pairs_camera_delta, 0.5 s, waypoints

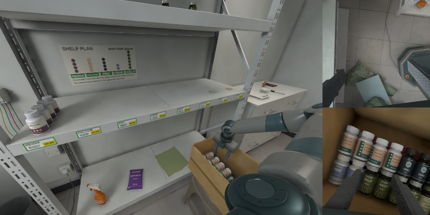R 401 327 802, 7 83 56, 59 42 -69, 63. L -711 48 -89, 0 89 46, 76 -30 57, 128. Base. Head -40 28. Camera 1107, 0 -89 -46

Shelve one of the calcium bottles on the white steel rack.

R: position x=+93 y=+41 z=+20 rotation rx=-2.0 ry=+10.8 rz=+3.1 | L: position x=+0 y=+0 z=+0 | base forward=+0 left=+0 turn_left=+0.0
